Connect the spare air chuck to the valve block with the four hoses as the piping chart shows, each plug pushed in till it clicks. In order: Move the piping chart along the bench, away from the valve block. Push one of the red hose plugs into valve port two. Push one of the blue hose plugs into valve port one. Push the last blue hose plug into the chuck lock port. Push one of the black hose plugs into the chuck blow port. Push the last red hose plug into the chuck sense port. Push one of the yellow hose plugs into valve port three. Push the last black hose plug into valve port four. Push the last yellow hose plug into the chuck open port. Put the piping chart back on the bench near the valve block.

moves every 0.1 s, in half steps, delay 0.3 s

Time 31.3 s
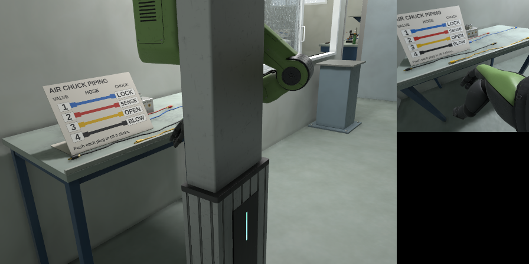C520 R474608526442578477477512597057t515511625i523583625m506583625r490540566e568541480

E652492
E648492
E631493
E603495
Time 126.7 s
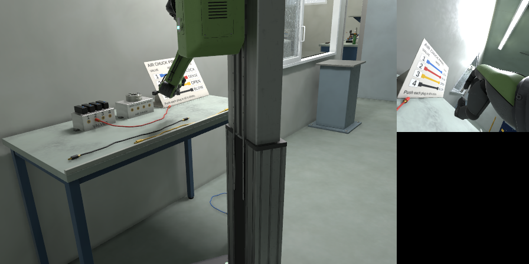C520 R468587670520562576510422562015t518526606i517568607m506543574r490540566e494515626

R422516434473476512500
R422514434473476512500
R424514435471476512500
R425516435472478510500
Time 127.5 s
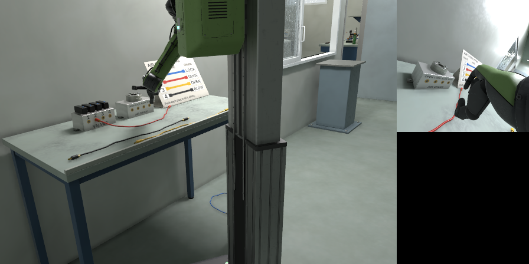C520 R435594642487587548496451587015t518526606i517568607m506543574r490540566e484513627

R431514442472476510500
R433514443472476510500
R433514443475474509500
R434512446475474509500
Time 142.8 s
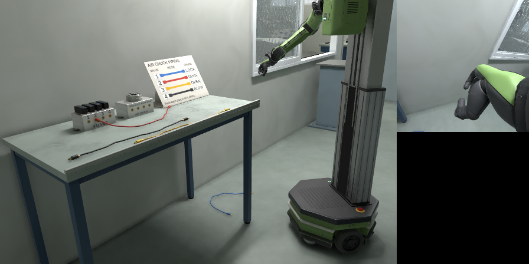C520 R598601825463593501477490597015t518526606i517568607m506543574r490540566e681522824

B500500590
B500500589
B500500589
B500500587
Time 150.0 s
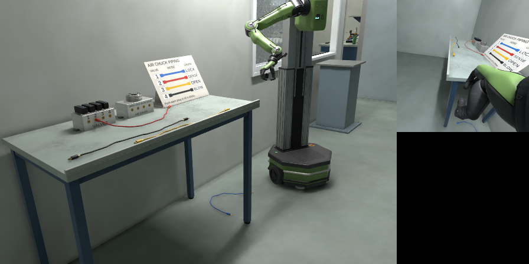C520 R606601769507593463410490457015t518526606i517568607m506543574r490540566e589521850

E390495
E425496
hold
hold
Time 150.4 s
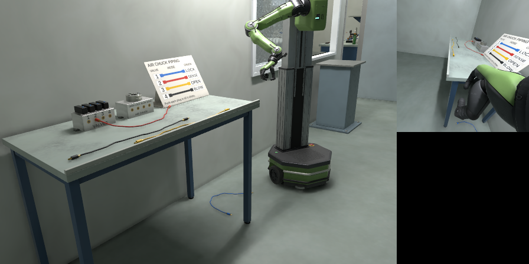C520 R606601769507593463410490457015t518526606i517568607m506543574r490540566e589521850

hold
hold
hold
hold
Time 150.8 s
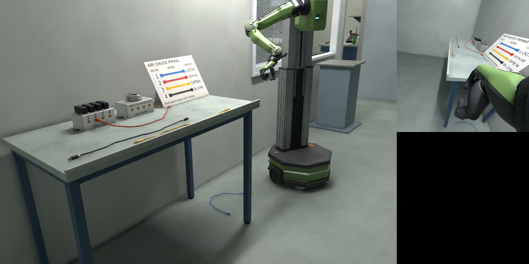C520 R606601769507593463410490457015t518526606i517568607m506543574r490540566e589521850

hold
R500500500
R500506500
R500512500e500514500
R500520500e498518499
R500526500e498524496
R502534501e498532499
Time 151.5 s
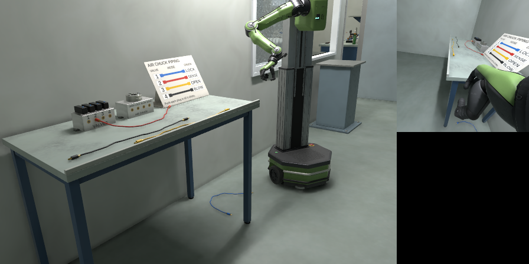C520 R606602769507593464410490457015t518526606i517568607m506543574r490540566e589522850

R502540501e500540500
R502546501e502548501
R500550500e503554505
R500558500e506562508
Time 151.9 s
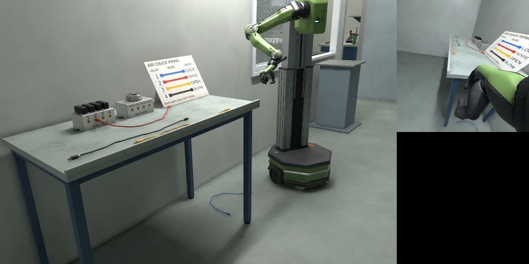C520 R606608769507593463410490457015t518526606i517568607m506543574r490540566e589527850

R500554500e503556505
R502548501e502550501
R503546500e500546500
R502550501e502550501
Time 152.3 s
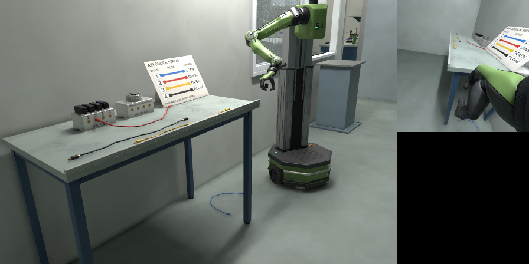C520 R606619769507593464410491457015t518526606i517568607m506543574r490540566e589538851

R500550500e502550501
R500548500e500546500
R500546500e500546500
R502546501e500546500
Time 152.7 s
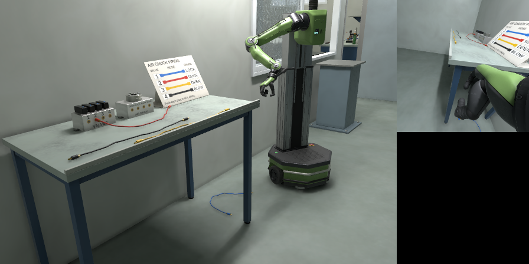C520 R606629769507593464410491457015t518526606i517568607m506543574r490540566e590548851

R502548501e502548501
R502550501e502550501
R500550500e502550501
R500550500e502550501
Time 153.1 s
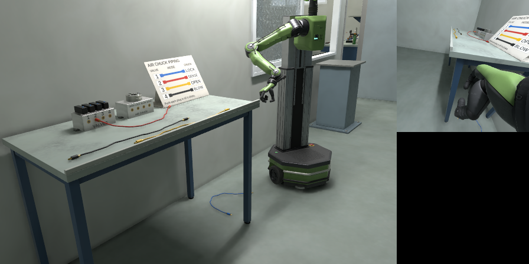C520 R606637769507593464410490457015t518526606i517568607m506543574r490540566e589558851

R500550500e502550501
R502546501e500546500
R502546501e500546500
R502548501e502548501
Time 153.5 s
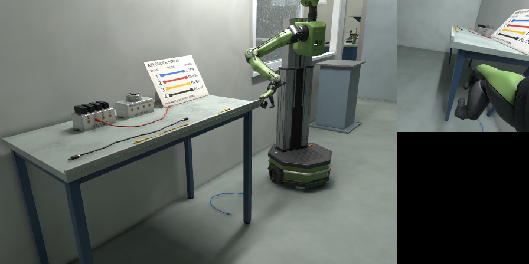C520 R606649769507593464410491457015t518526606i517568607m506543574r490540566e590568851

R500550500e502552501
R500550500e502550501
R500548500e502548501
R502548501e500548500
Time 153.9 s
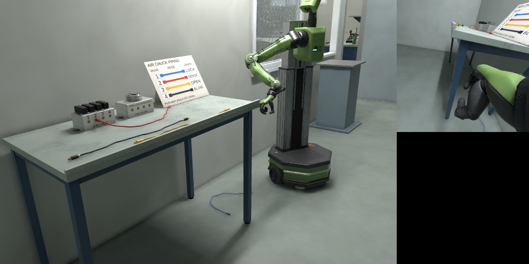C520 R606659769507593464410490457015t518526606i517568607m506543574r490540566e590578851

R502548501e500548500
R500546500e500546500
R500548500e500548500
R500550500e502550501
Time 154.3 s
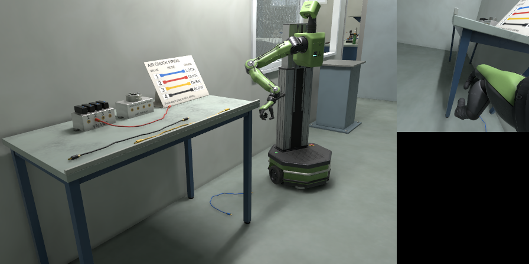C520 R606669769507593464410490457015t518526606i517568607m506543574r490540566e590588851

R502550501e502550501
R502548501e500548500
R502548501e500548500
R500546500e500546500
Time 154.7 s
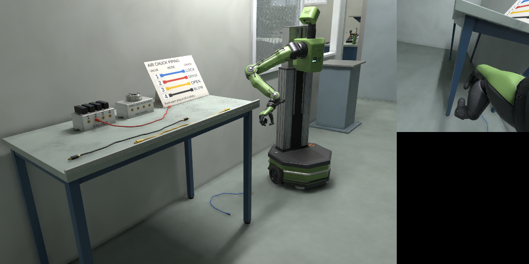C520 R606679769507593464410490457015t518526606i517568607m506543574r490540566e590598851

R500548500e500546500
R500548500e500548500
R500546500e498544499
R500540500e497536495
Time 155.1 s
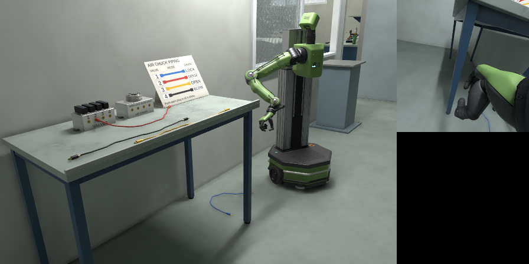C520 R606687769507593464410490457015t518526606i517568607m506543574r490540566e589608851

R502532501e495530493
R502526501e497524497
R500520500e500520500
R500512500e500514500
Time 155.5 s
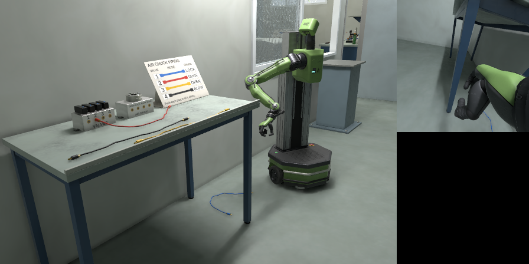C520 R606696769507593464410490457015t518526606i517568607m506543574r490540566e589617850

hold
hold
hold
R500502500
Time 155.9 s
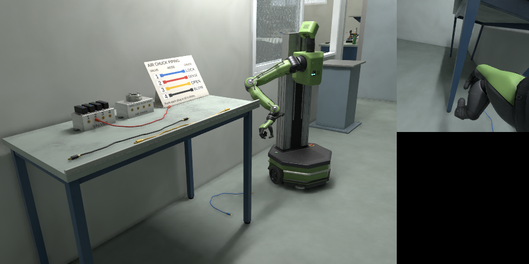C520 R606701769507593463410490457015t518526606i517568607m506543574r490540566e589621850

R500508500e500508500
R500514500e500514500
R500520500e498520499
R500526500e498526499
R500534500e498534499
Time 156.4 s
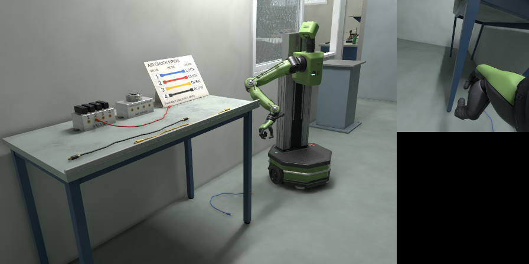C520 R606702769507593463410490457015t518526606i517568607m506543574r490540566e589622850

R500540500e500540500
R500546500e503548503
R500552500e505556507
R500556500e505560507
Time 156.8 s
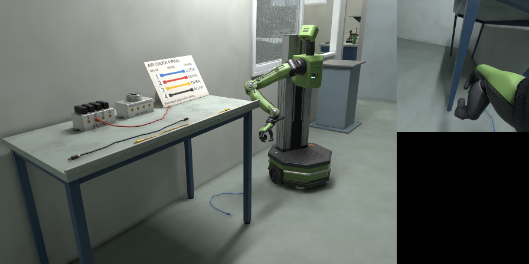C520 R606708769507593463410490457015t518526606i517568607m506543574r490540566e589627850

R500554500e503556505
R502550501e503552503
R502550501e502550501
R502548501e500548500
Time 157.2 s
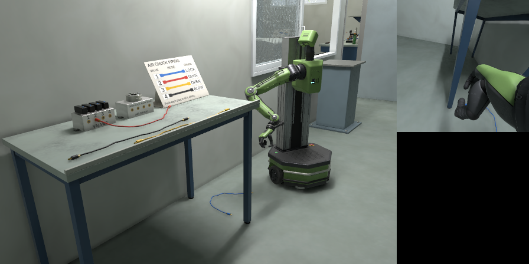C520 R606719769507593464410490457015t518526606i517568607m506543574r490540566e589638851

R500546500e498544499
R500548500e500548500
R500550500e502550501
R500550500e502550501
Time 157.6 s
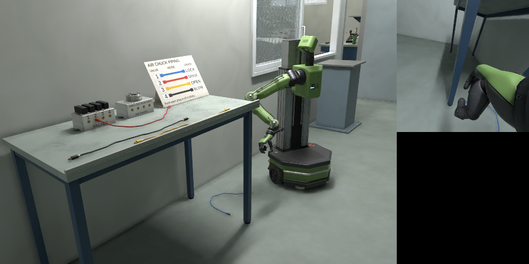C520 R606728769507593464410491457015t518526606i517568607m506543574r490540566e590648851

R500548500e502548501
R502548501e502548501
R502550501e502550501
R502546501e500546500
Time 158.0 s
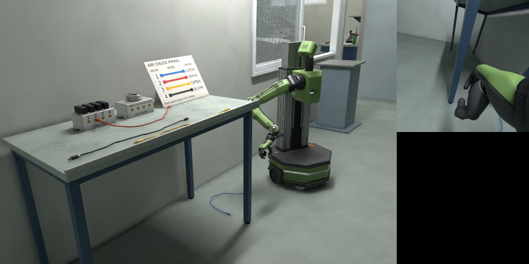C520 R606739769507593464410491457015t518526606i517568607m506543574r490540566e590658851

R500546500e500546500
R500548500e500548500
R500552500e503552503
R500550500e502550501
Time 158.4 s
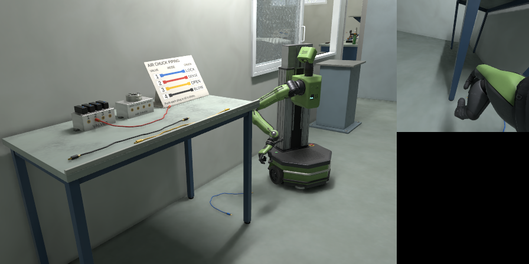C520 R606748769507593464410490457015t518526606i517568607m506543574r490540566e590668851

R500548500e502550501
R502546501e498544499
R502548501e502548501
R500548500e502548501
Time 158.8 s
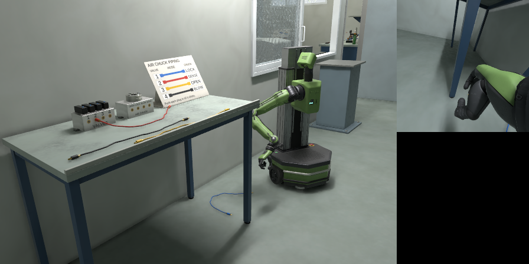C520 R606758769507593464410491457015t518526606i517568607m506543574r490540566e590679851

R500548500e502548501
R500550500e502550501
R500548500e500548500
R500548500e500546500
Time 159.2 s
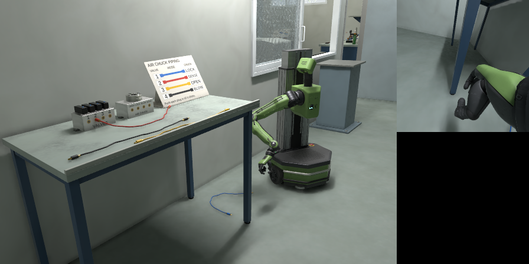C520 R606769769507593464410490457015t518526606i517568607m506543574r490540566e590688851

R502546501e500544500
R502548501e502548501
R500548500e502548501
R500550500e502550501
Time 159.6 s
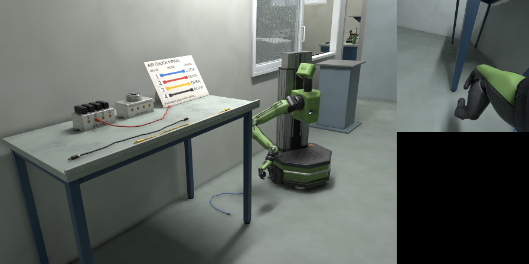C520 R606778769507593464410490457015t518526606i517568607m506543574r490540566e590698851

R500550500e502550501
R500546500e500546500
R500542500e497538497
R500534500e494530492
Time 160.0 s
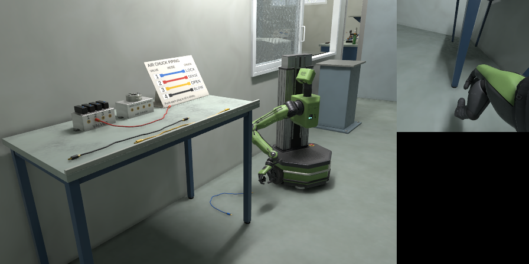C520 R606789769507593464410490457015t518526606i517568607m506543574r490540566e590708851

R500528500e497524495
R500520500e498520499
R500514503e500514500
Re500508500
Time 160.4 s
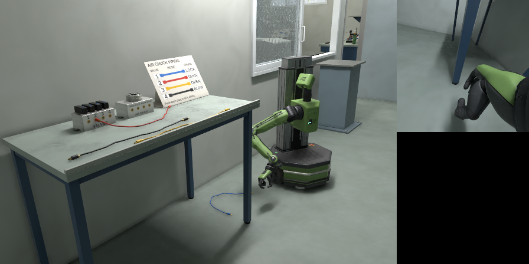C520 R606797769507593463410490457015t518526606i517568607m506543574r490540566e589717850

R500502500
hold
hold
hold
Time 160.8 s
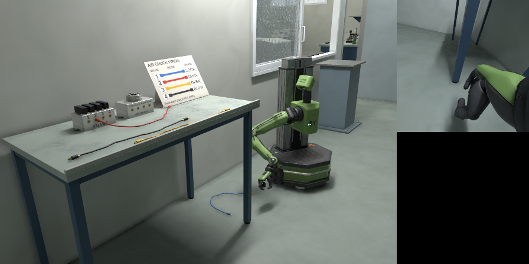C520 R606799769507593463410490457015t518526606i517568607m506543574r490540566e589719850

R497516503504492498500
R493532508508482497500
R490546515511472496500
R487552521512466495500
R483556528514464493500
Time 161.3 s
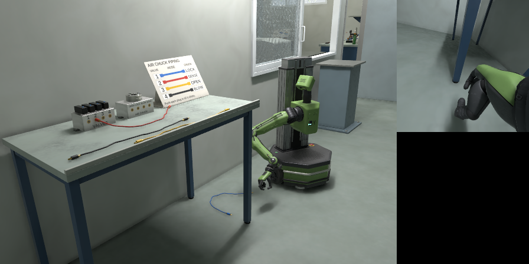C520 R606800769508593464411491455015t518526606i517568607m506543574r490540566e589720850

R484552534512462492500
R483548538511462494500
R480544544511462494500
R479540548509464492500
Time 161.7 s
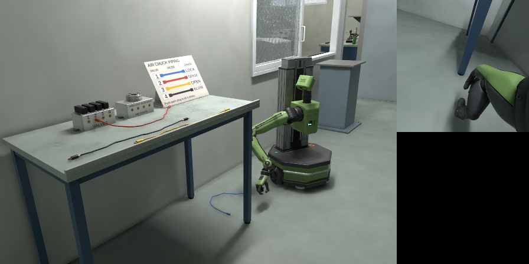C520 R604809773517595474421497439015t518526606i517568607m506543574r490540566e588719853

R478534555509464492500
R477528560508462491500
R477520562506462490500
R476514567505462488500
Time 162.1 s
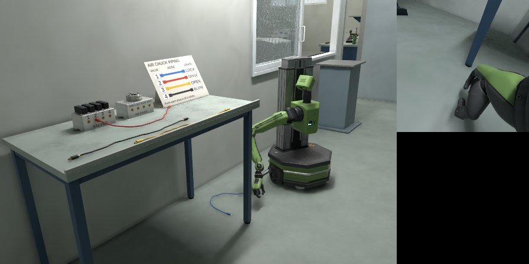C520 R600820783527596489443507418015t518526606i517568607m506543574r490540566e588718856

R475508571504462490500
R472502577502462489500
R472492580502462489500
R471484584501462487500
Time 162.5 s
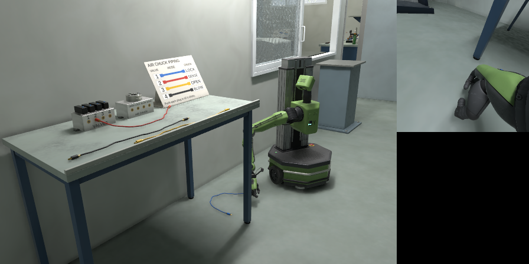C520 R596825796535594501467514407015t518526606i517568607m506543574r490540566e587716859

R471478587499462486500
R468472594495464485500
R469472593492468488500
R482490566491482498500
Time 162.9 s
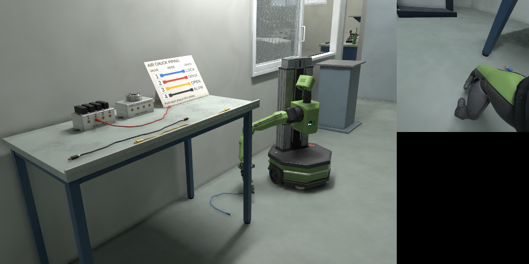C520 R590823813540591512495516401015t518526606i517568607m506543574r490540566e586714863

R495512533493496505500
R501516508496502505500
hold
R500502500
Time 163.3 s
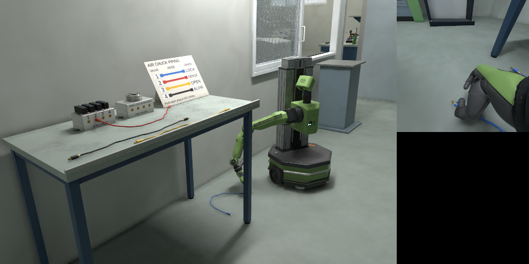C520 R584819830543589517517511402015t518526606i517568607m506543574r490540566e586714868

hold
R500504500502502501500t499496500i499504500
R500520500498508506500
R502538501496512510500
R502544501495514512500
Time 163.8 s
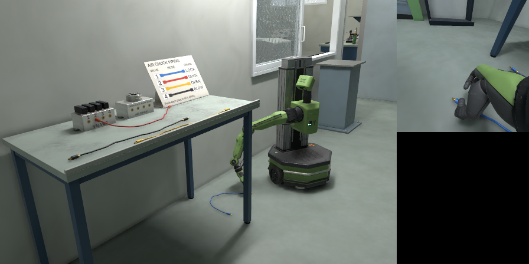C520 R584822831541590515515509402015t518526606i517568607m506543574r490540566e587716870

R501540498495512512500
R500534500495508509500
R500526500496506507500
hold
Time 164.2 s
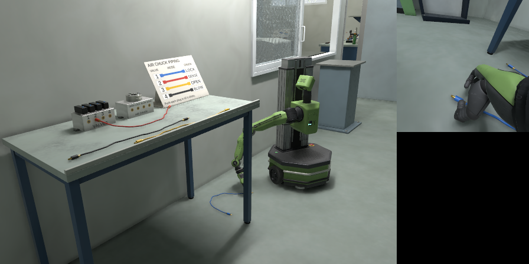C520 R584828832537592510508508401020t517522606i517572608m506543574r490540566e589720873

R500506500
hold
R500500500
R498500499
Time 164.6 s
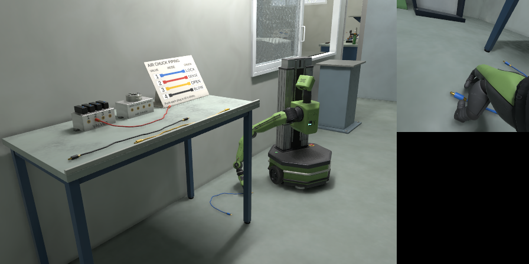C520 R584833831533594506502505400021t517522606i517572608m506543574r490540566e592725876

R500504497499500502500
R501510498499500504500
R503512500499500504500
R503512500499500504500
R500512500499500504500
